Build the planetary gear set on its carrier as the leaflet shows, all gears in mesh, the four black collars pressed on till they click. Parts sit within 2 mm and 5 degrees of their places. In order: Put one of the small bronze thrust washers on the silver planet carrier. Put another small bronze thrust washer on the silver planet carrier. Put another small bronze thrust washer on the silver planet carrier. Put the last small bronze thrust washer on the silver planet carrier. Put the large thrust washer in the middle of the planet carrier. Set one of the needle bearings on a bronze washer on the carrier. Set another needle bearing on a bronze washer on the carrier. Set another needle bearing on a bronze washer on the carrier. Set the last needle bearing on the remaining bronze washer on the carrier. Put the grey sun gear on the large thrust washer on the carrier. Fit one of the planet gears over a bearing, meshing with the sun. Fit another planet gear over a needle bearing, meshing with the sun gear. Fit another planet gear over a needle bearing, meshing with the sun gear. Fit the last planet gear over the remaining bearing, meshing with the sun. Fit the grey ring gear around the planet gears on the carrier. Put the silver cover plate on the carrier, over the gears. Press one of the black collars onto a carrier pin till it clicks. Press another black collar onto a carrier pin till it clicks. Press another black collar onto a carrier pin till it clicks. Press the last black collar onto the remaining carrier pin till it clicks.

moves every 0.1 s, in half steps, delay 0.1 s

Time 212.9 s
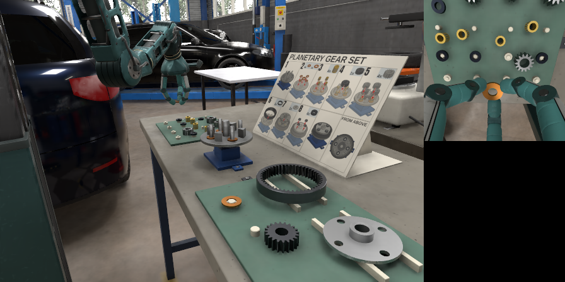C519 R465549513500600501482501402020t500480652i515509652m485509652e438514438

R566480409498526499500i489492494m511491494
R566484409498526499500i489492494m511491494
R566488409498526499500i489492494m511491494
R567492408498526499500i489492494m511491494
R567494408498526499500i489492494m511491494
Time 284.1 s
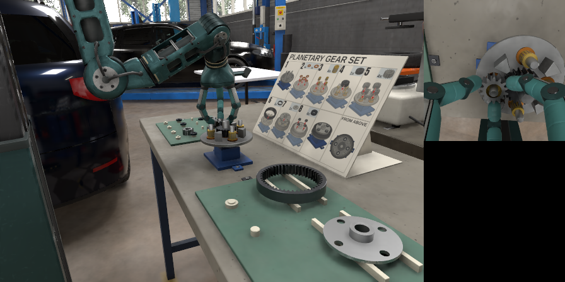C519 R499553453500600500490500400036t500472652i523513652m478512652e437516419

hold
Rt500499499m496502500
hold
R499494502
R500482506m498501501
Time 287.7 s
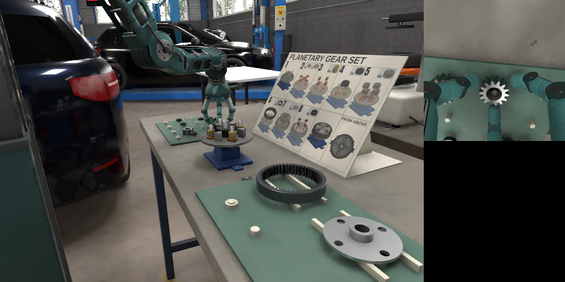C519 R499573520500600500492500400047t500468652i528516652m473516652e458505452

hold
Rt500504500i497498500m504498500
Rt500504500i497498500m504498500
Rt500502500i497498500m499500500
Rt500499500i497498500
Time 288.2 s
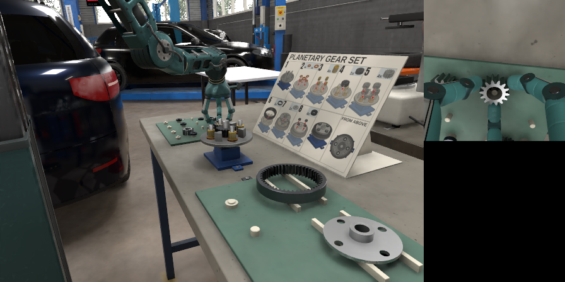C519 R499573520500600500492500400037t500474652i524514652m477513652e458505452

Rt500504499i495497499m506497498
Rt500513495i485491493m517490493
Rt500514494i485491492m518489492
R500496500t500515493i482490490m520489490
R500482500t500515493i481489489m521488489
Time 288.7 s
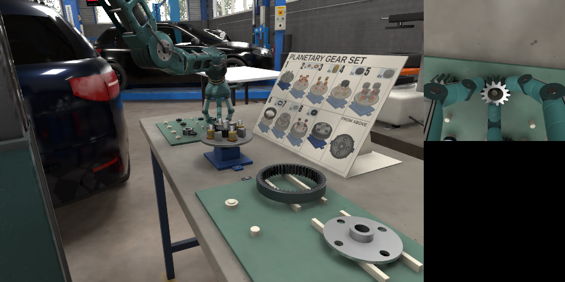C519 R499573520500600500492500400032t500477652i521512651m478513652e458505452

R500464494500502500500i480489490m522488489
R504446472500508500500t500516493m522487488
R510434446500518500500t500517492i479488488m524487487
R514438422500526500500t500519491i476486486m526485485
R516448408500532500500t500521490i474485484m529484483
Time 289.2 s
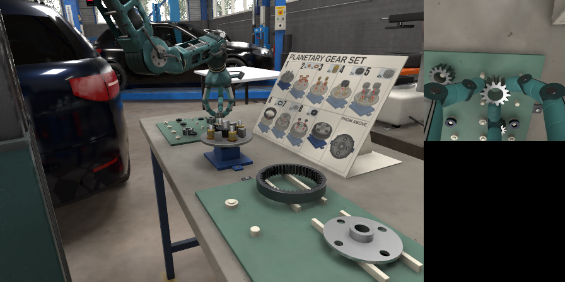C519 R501560513500600501483501401031t500477651i521512651m479512652e455508446

R518458402499536502500
R518462400497536501500m529484483
R518466400497536501500
R519470398498536499500
R518474396498536499500
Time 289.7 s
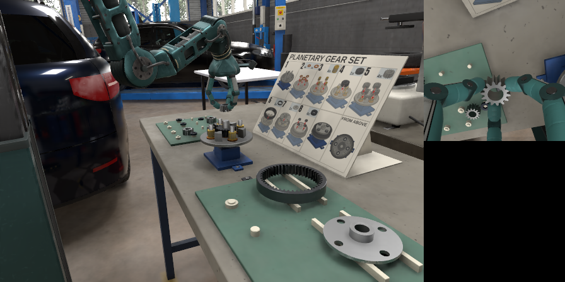C519 R505550487500600501453501412031t500477651i521512651m479512652e449513433

R518476396497536501500
R519480394497536501500m529485483
R520484394498534499500m529485483
R518492400500530500500m529485483
R517496408499526502500m529485483
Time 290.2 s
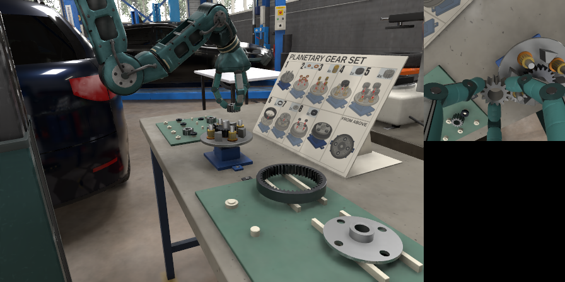C519 R510544459501600501427501431031t500477651i521512651m479512652e443515423

R512506434497516501500m529485482
R508512462m529485482
R504510484498502499500m529485482
Rm529485482
Rm529485482
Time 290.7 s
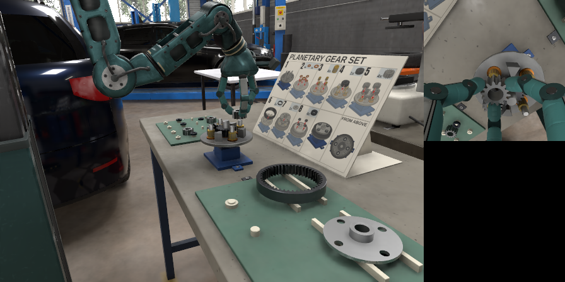C519 R513546447500600500421500439031t500477651i521512651m479512652e441516420

Rm529485482
Rm529485482
R502502501500502500500m529486482
R503506503500504500500m529486482
R501514503500504500500i474486484m529486482
R500520500i474486484m529486482
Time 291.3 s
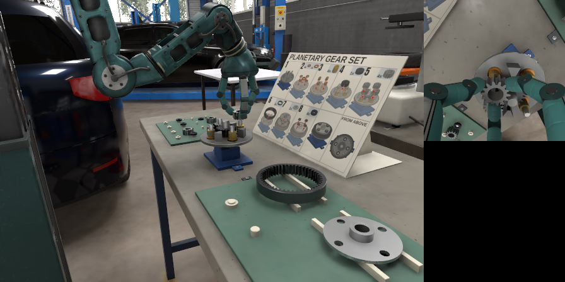C519 R513546447500600500420500440031t500477651i521512651m479512652e441516420

R500522500i474486484m529486482
R500520500i474486485m530486483
R500518500i474486485m530486482
R500516500i474486485m530486482
Ri474486485m530486482
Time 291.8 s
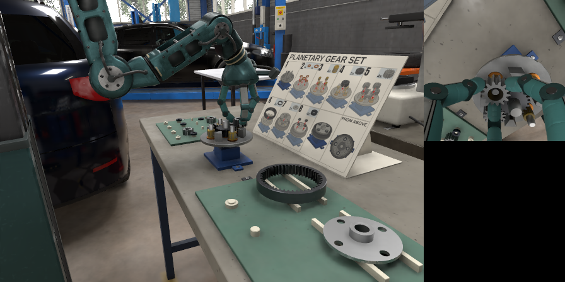C519 R513552447500600500419500441031t500477651i521512651m479512652e439516420

Ri474486485m530486482
Ri474486485m530486482
Ri474486485m530486482
R498500499t500516493i480489490m523489488
Rt500505498i493496497m508496497
Rt500499500i501500500m499500500
Rt500499500
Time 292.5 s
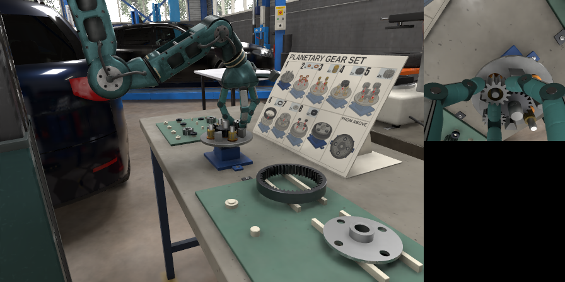C519 R513553447500600500419500441032t500477652i521512651m478512652e439516419

Rt500498500i501501500m499501500
Rt500498500i501501500m499501500
Rt500495500i503502500m496502500
Rt500495500
Ri503502500m496503500
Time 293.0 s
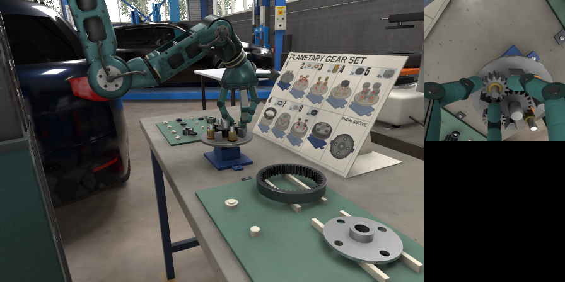C519 R513553447500600500419500441038t500473652i524514652m476514652e439516419

Ri503502501m496503501
R499498502t500499500i503502501m496502501
R499484508500498500500i503502501m496502501
R497468520500494500500t500499501m498501501
R490456550500484500500i500500501m501500500
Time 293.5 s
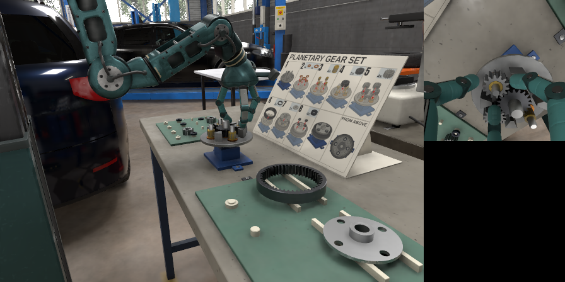C519 R513552448500600500420500440047t500469652i528516652m472516652e439516420

R482454581500476500500i499500500
R477462600500472500500
R474474608500470500500
R474486610500470500500
R476492610502472501500
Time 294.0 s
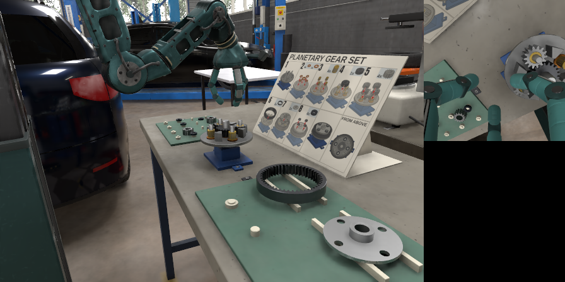C519 R508541468501600499434500425048t500468653i528516653m472516653e446515426

R476498610502474501500
R475502612502474501500
R474508610502476501500
R474512610502478501500
R474520608502480501500
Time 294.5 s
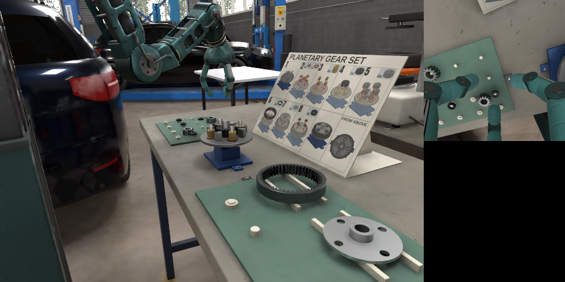C519 R501541498500600499454500411048t500468653i528516653m472516653e451511439

R476526609502482501500
R478536603502484501500
R480546599503486499500
R481560585503488499500
R485568567503492499500
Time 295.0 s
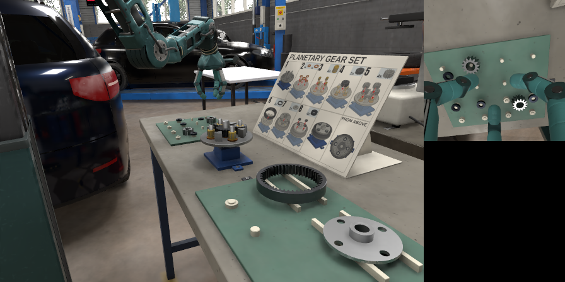C519 R494550526500600499469499405047t500468653i528516653m472516653e454504455

R492560538
R499544515
R502524501
hold
hold
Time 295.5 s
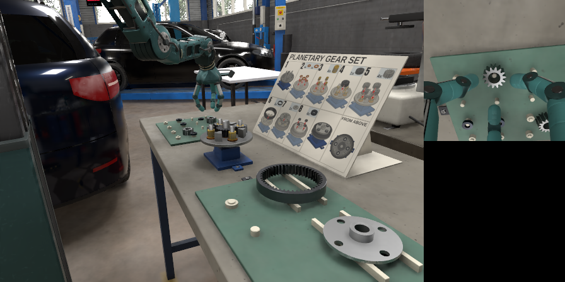C519 R492562536500600500473500404047t500468653i528516653m472516653e455500462

R500500500500498500500
hold
hold
R502512501
R502524501
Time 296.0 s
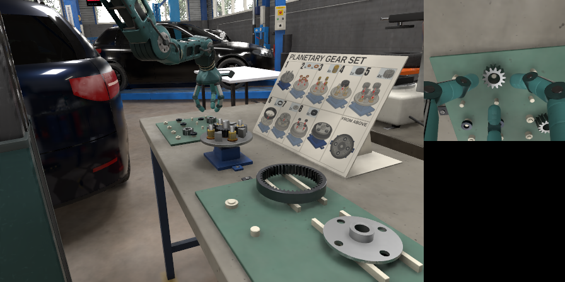C519 R492563536500600500474500403047t500468653i528516653m472516653e455500462

R502534501
R502536501
R500532500
R500526500
hold
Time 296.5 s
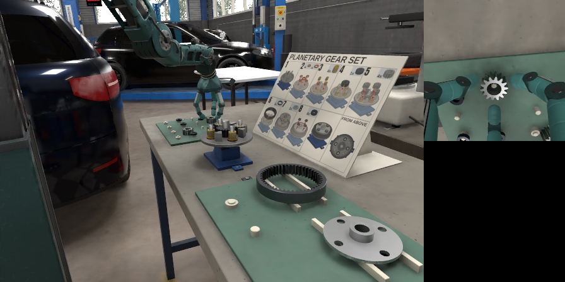C519 R492571536500600500474500404047t500468653i528516653m472516653e456499463

R500504500
hold
hold
Rt500504500i497499500m503499500
Rt500506500i496497500m504497500
Rt500506500m504497500
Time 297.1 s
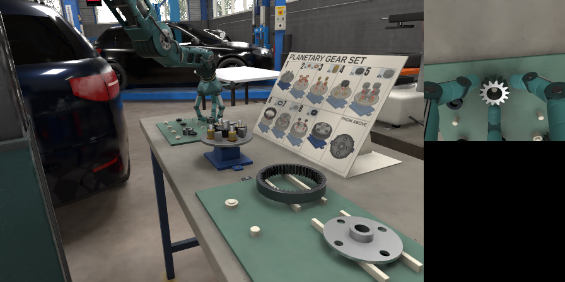C519 R492573536500600500474500404044t500470653i527515653m473516653e456498464

Rt500506500i496497500m504497500
Rt500506500i496497500m505497500
Rt500501500i496497500m501500500
Rt500506497i494496497m507496497
Rt500515493i483490491m518490491
Rt500523489i474485484m528484484
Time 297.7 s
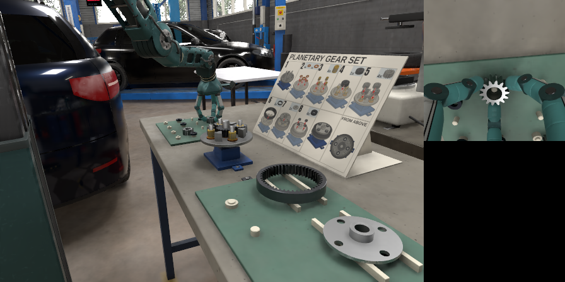C519 R492573536500600500474500404034t500476653i522513653m477513653e456498464

Rt500525488i473484483m530483482
R500496500t500524488i474485484
R500482500t500521489i476487486
R501462496
R501436481i476487486
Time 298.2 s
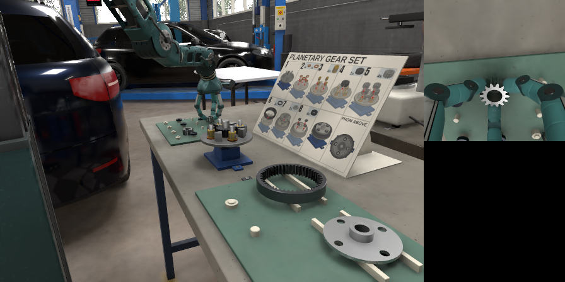C519 R492570536500600500474500404030t500479652i519511651m477513653e456499463

R500418460
R499420434
R499432416499498502500
R500448404i476488486m530482481
R502458398497498501500i476488486m530482481
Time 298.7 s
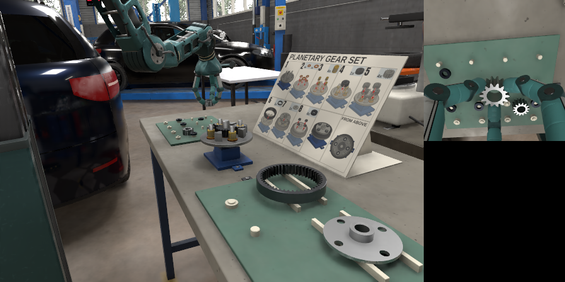C519 R492551521500600501475501403030t500479652i519511651m477513653e452506451

R501468396498498499500i476488486m530482481
R500474393498496499500i476488486m530482481
R500480391i476488486m530482481
R500482391497498501500i476489486m530482481
R501486389497498501500i476489487m530481481
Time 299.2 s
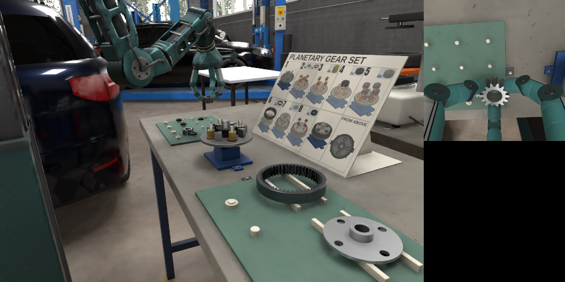C519 R492544493501600501477501403030t500479652i519511651m477513652e447513434

R501490389t499521489i476489487m530481481
R501494389499498502500t499521489i476489487m530481481
R500498391499496502500t499521489i475489487m530481481
R501500389t499521489i475489487m530481481
R500504391497498501500t499521489i475490486m530481480
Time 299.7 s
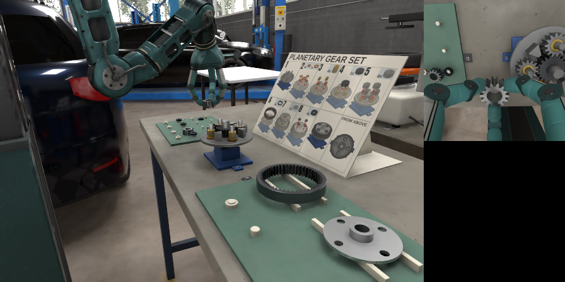C519 R493541464500600501479501402030t500479652i519511651m477513653e438516421

R501510396t499521489i475490486m530481480
R500514404498498499500t499521489i475490486m530481480
R500518432t499521489i475490486m530481480
R500518460t499521489i475490486m530481480
R500514483t499521489i475490486m530481480
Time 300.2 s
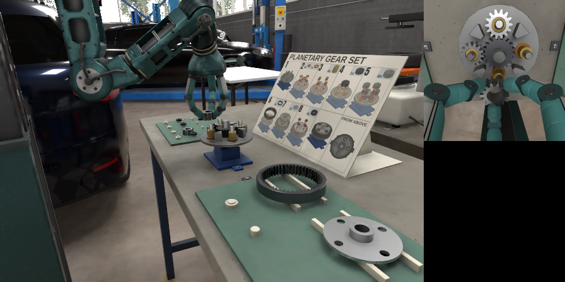C519 R493544441501600501480501402030t500479652i519511651m477513652e430517417

Rt499521489i475491486m530481480
Rt499521489i475491487m530481480
Rt499521489i475491487m530481480
Rt499521489i476491487m530481480
R504502501500492500500t499521489i476491487m530481480
R507504503500486500500t499521489i476491487m530481480
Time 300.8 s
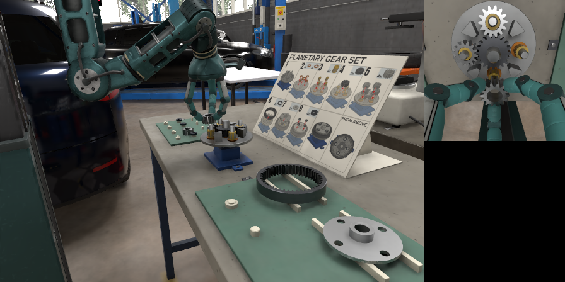C519 R493546439500600500480500402030t500479652i519511651m477513652e430517417

R506512502t499521489i476491487m530480480
R502520501t499521489i476492487m530480480
R500524500t499521490i476492488m530480480
R498522499t499520490i476492488m530480480
R500518500t499520490i476492488m530480480
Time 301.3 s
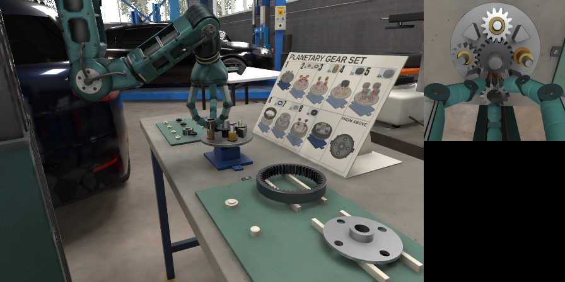C519 R494550440500600500486500401030t500479652i519511651m477513652e430517417

R500514500t499520490i476492488m530480480
Rt499520490i476492488m530480480
R500502500t499520490i476493488m530480480
Rt499520489i476493488m530480479
Rt499520489i476493488m530480479
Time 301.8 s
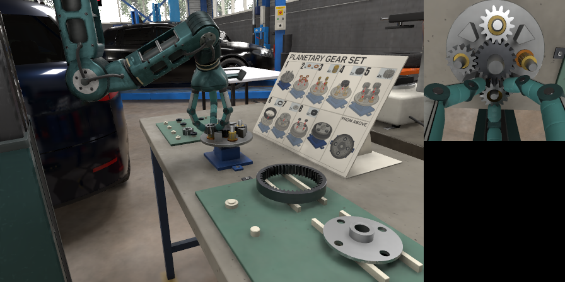C519 R494553440500600500486500401030t500479652i519511651m477513652e429517417

R500500500t499516493i482493492m524484486
Rt500505498i494498498m509494497
Rt500499500i501500500m500500501
Rt500499500m499500500
Rt500498500i501501500m499500500
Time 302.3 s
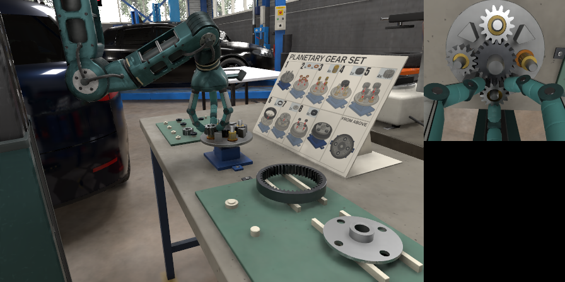C519 R494553440500600500486500401033t500477652i520512652m475515654e429517417

Rt500498500i501501500m499500499
Rt500493500i505503500m497502499
Rt500490500i506503500m496502499
Rt500489501m497501500
Rt500492501i505503501m501500500
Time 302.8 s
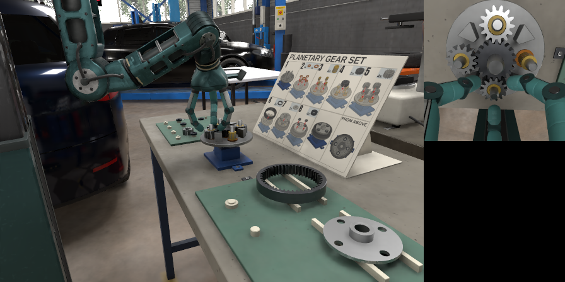C519 R494553440500600500486500401045t500469652i525514652m471517653e429517417

R500498500i504502501
R499486504500498500500t500501500i498499500m504498499
R496472511500496500500t500509498i491495497m508495497
R489458536500486500500t500513497i486492495m513493495
R479452562499476502500t500500501i503502501m497501501
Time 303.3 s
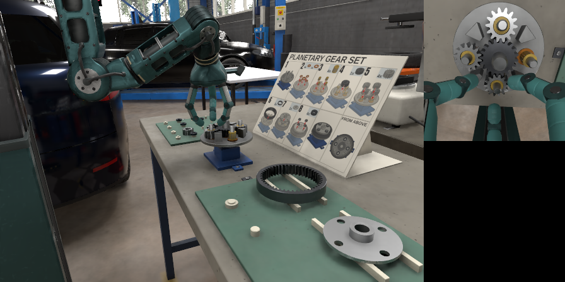C519 R493549442500600500488500401038t500470651i523513651m477513651e430517417

R472462581499470502500
R469476589500466500500t500494502
R467490594500464500500
R467498594502464501500
R467506594502464501500
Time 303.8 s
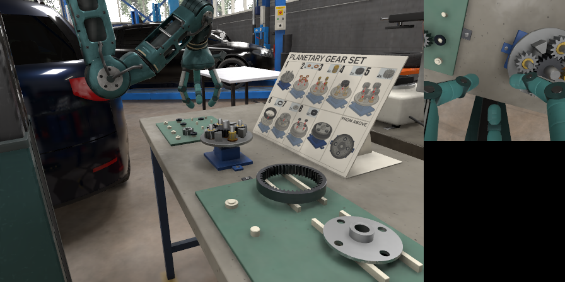C519 R485541464501600499518499402047t500468653i527516652m473516653e436516420

R469510593502466501500
R470520591502466501500
R470528591501464503500
R470540587501464503500
R472550579502466501500
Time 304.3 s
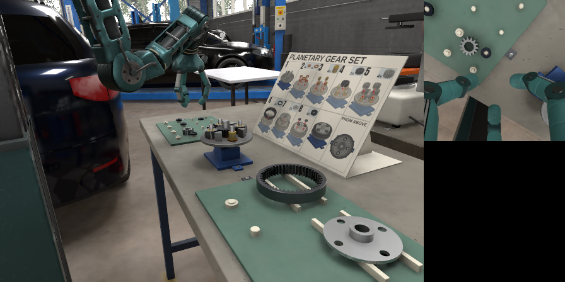C519 R476546489500600499549499413047t500468653i528516652m472516653e442515429

R478562564502470501500
R484566548504474501500
R492554527504484501500
R498538510503494499500
R499520502
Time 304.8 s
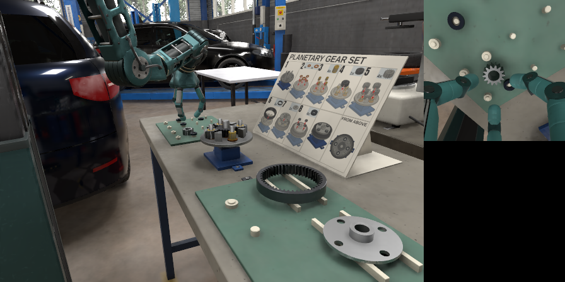C519 R472561502500600500567500426047t500468653i528516652m472516653e445513436

hold
hold
hold
R503512499
R501524498
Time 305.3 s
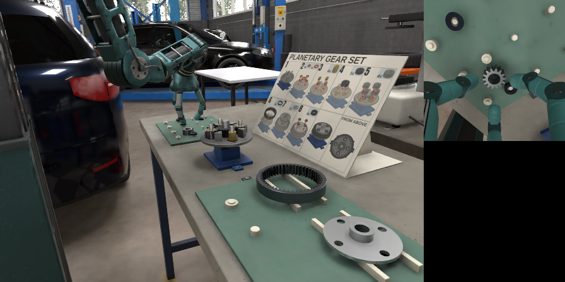C519 R472563502500600500567500426047t500468653i528516652m472516653e444513436

R500534500
R500536500500498500500
R500532500
R500526500
R500516500
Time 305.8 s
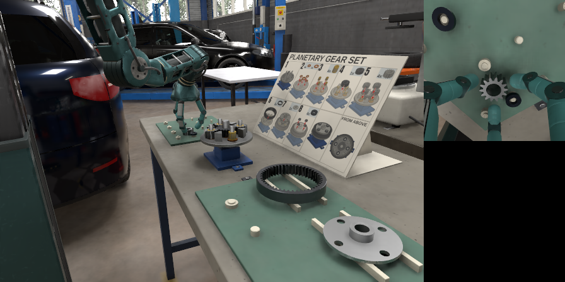C519 R472571502500600500567500426047t500468653i528516652m472516653e444513436

hold
hold
hold
Rt500506500i496497500m504497500
R500498500
Rt500506500i496497500m505497500
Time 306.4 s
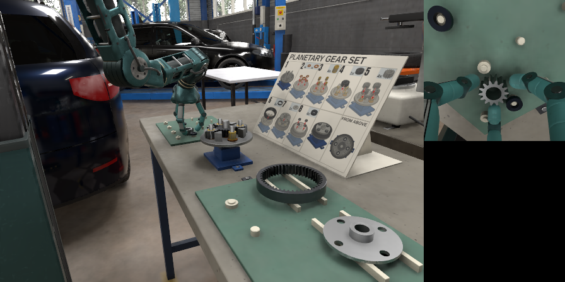C519 R472573502500600500567500426043t500471653i526515653m474515653e444513436

Rt500506500i496497500m505497500
Rt500501500i496497500m505497500
Ri498499500m500500499
Rt500510496i489494495m512493495
Rt500520491i479488488m522487488
Rt500526487i472484482m530482481
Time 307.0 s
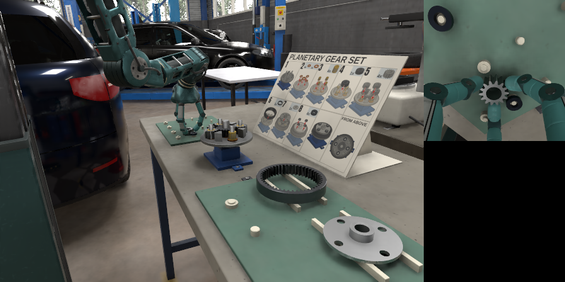C519 R472573502500600500567500426033t500475653i521512652m478513653e444513436

hold
R501490498500502500500t500522489i475485485
R501472496i477487486
R504448489500510500500
R512424474500524500500
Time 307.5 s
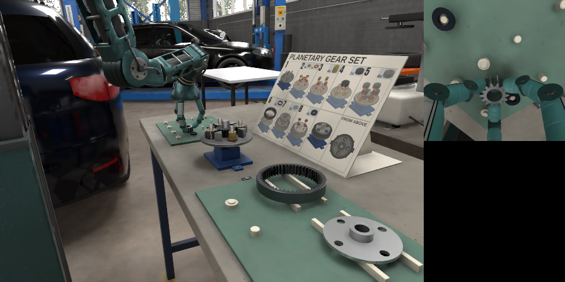C519 R472568501500600500566500425029t500479651i518511650m477513653e444514435

R521416456500534500500
R528424442500536500500
R532438431499538502500i476488487m531482481
R536448426499540502500i476488487
R540458421497540501500i476488487
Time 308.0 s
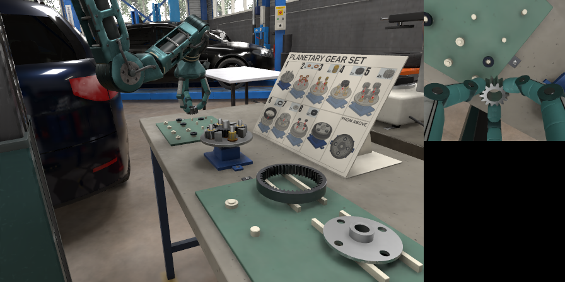C519 R479549487500600501539501408029t500479651i518511651m477513653e442515429

R542464417498538499500i476488486m531481481
R542472416498538499500i476488486m531481481
R543478414498540499500i476489486m531481481
R544486412498540499500i475489486m531481480
R544490412498538499500t499521490i475489486m531481480
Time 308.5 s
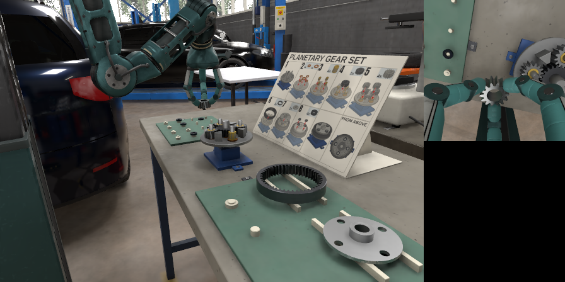C519 R490541465500600501504501400030t500479651i518511651m477513653e440516422

R546494412498538499500t499521490i475489486m531481480
R546500411498540499500t499521490i475490486m531481480
R545508410497538501500t499521490i475490486m531481480
R543518414497532501500t499521489i475490486m531481480
R537524429498524499500t499521489i475490486m531481480
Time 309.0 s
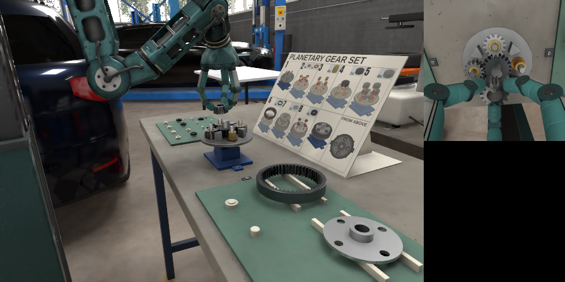C519 R502541441500600500469500405029t500479652i518511651m477513653e439516418

R525526456t499521490i475490487m531481480
R512520479498504499500t499520490i475491487m531481480
R505510493t499520490i475491487m531481480
Rt499520490i475491487m531481480
Rt499520490i475491487m531480480
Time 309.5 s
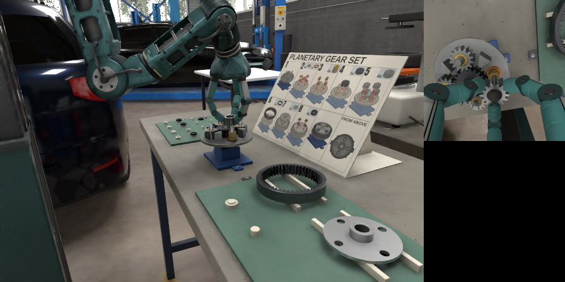C519 R506546433500600500461500408030t500479652i518511651m477513653e440516417

Rt499520490i475491487m531480480
R503500499500498500500t499520490i475491487m531480480
R504504500500496500500t499520490i475492487m531480479
R506508502500494500500t499520490i476492487m531480479
R504512501t499520490i476492487m531480479
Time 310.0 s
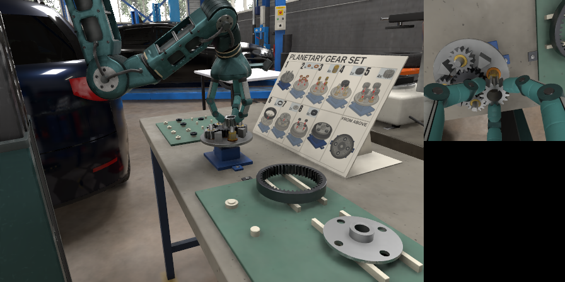C519 R507546433500600500463500407030t500479652i518511651m477513653e440516417

R500516500t499520490i476492487m531480479
R498518499t499520490i476492488m531480479
R500516500t499520490i476492488m531480479
R500516500t499520490i476493488m531480479
R500516500t499520490i476493488m531480479
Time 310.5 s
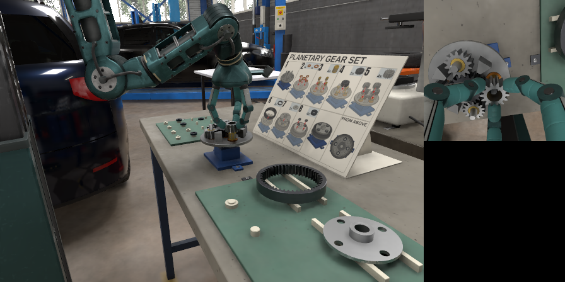C519 R507550433500600500464500407030t500479652i519511651m477513653e439516417

R500514500t499520490i476493488m531480479
R500508500t499520490i476493488m531480479
Rt499520490i476493488m531480479
Rt499520490i476494488m531480478
Rt499520490i476494488m531480478
Rt499520491i476494489m531480479
Rt499510496i488497495m517489492
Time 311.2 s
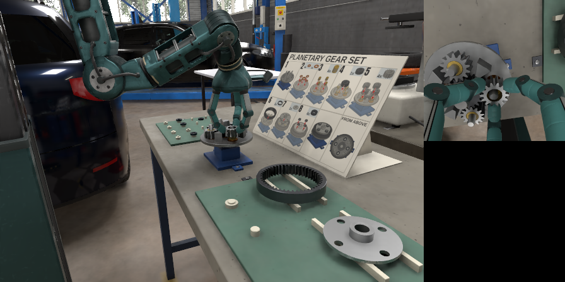C519 R507553433500600500464500407030t500479652i519511651m477513652e438516417

Rt500500499i499500500m500500501
Rt500499500i501500500m499500500
Rt500499500i501501500m499501500
Rt500498500i501501499m499501499
Rt500497500i502501500m498501500
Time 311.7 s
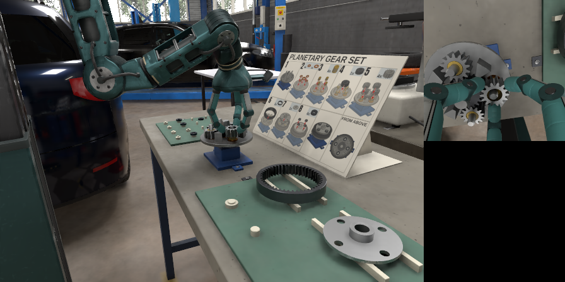C519 R507553433500600500464500407034t500477652i521512652m475514653e439516417

Rt500492500i505503500m495503499
Rt500490501i505503501m495503500
Rt500490501m495503500
Rt500493501i503501501m495503501
R498496499t500499500
